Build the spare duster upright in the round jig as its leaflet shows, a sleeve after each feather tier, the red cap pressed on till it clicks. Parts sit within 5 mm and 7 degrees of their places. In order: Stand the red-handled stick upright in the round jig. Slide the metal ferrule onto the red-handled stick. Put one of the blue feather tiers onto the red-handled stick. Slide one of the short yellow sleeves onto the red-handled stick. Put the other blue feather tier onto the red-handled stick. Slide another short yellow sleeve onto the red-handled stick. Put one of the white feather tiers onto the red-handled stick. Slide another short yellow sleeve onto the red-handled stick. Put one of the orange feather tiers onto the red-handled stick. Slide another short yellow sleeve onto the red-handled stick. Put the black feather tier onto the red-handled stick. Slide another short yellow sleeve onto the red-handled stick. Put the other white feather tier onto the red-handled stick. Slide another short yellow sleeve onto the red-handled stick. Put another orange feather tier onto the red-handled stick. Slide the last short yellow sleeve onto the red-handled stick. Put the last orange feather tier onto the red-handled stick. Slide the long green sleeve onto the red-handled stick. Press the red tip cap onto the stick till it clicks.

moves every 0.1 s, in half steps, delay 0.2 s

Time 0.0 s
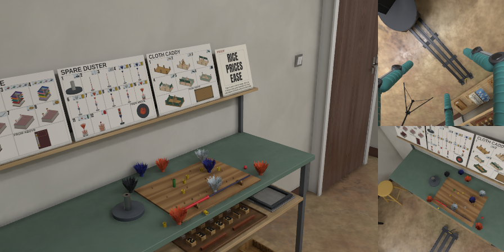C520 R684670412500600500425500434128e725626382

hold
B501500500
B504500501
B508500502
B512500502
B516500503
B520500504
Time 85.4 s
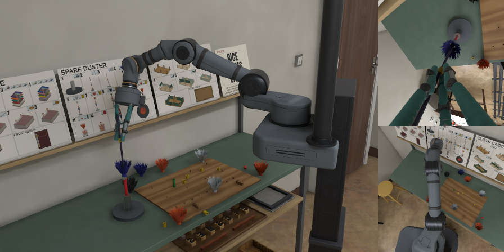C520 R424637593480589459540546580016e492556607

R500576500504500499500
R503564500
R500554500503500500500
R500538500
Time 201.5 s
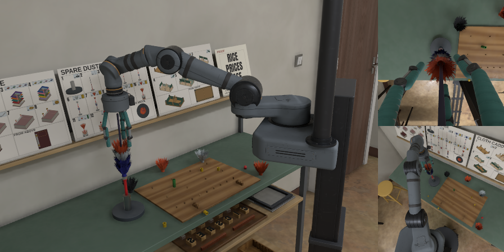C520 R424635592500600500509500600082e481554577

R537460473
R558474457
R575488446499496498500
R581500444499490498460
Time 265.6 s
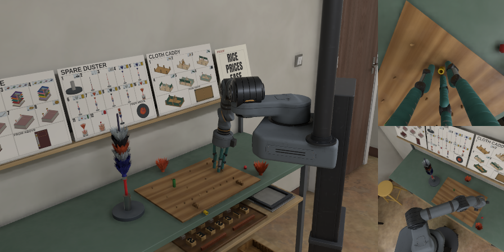C520 R527713678487599508587508549032e540598630

R500500503500500500481
R500500500
hold
hold
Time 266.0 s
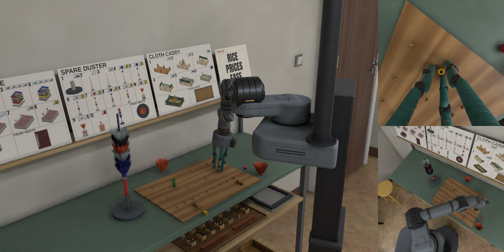C520 R527713678487599508587508549028e539598630

hold
hold
hold
hold
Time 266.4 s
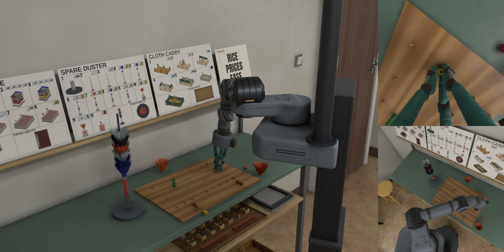C520 R527713678487599508587508549014e540598630

hold
hold
hold
hold
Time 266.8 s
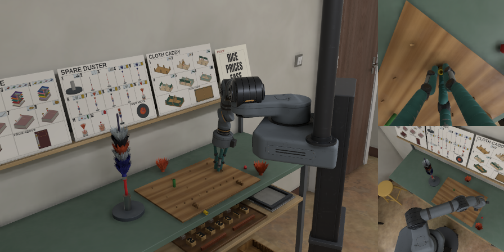C520 R527713678487599508587508549014e540598630

R502494499
R503482498
R506458495
R507436492
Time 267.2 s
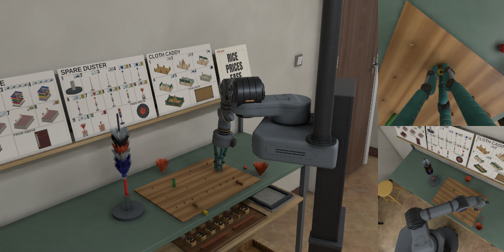C520 R528711678487599508587508549014e540597630

R500418487500498500500
R491412479500494500500
R476414470499492498500
R460418463499490498500
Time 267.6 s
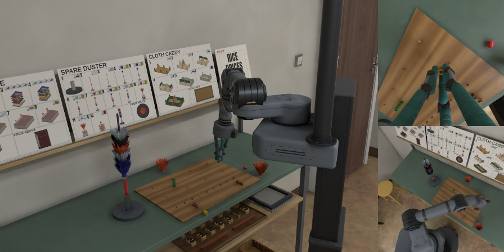C520 R528695675486599509586507551014e540582625

R447426455497488500500
R440430450497486500500e470442455
R435432447499484498500e466446450
R432432446499484498500e466448448
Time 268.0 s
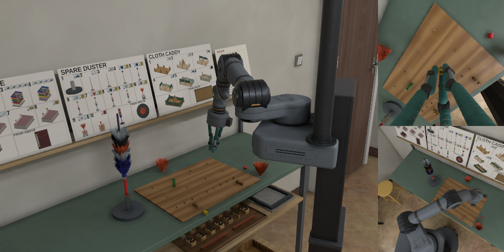C520 R517678666486599508581507558014e535567615

R432432446499486498500
R435434447497486500500
R434434448497484500500
R434432448499484498500
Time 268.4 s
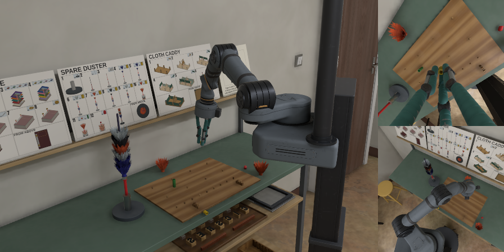C520 R503663654486599506575507566014e528556604

R435432447499484498500
R434432448497486500500
R435434450497486500500
R434432448500484500500
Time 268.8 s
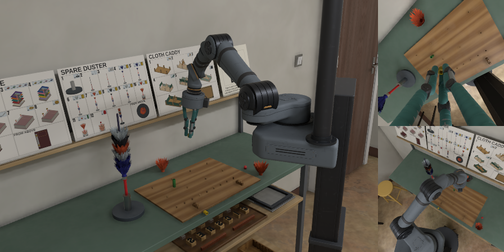C520 R489648642486599504567506574014e522546594

R434432448500484500500
R435434447499486498500
R435434450499486498500e474480467
R435434450498486501500e476484470
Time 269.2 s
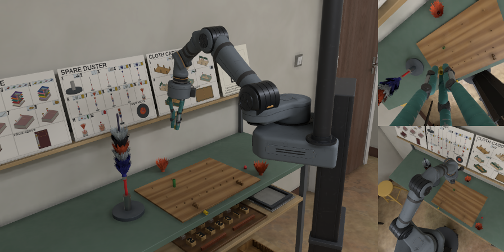C520 R475634631486599503558506581014e517539585

R435432450498484501500e476486473
R434432448500484500500
R435432447500486500500
R434434448499486498500
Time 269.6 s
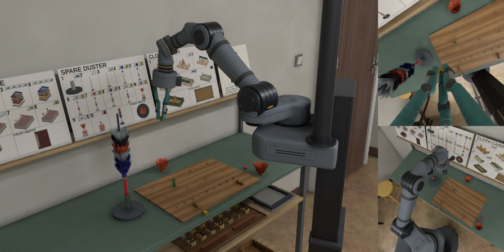C520 R461619620486599501548506587014e512535578

R435434450499484498500
R433436451498484501500
R434442448498488501500
R435452447498490501500
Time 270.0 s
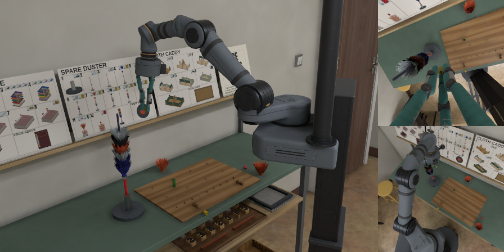C520 R446604608487599500538505592014e505533575

R435466450498492501500
R439480454500494500500
R445490459
R457498468498498501500
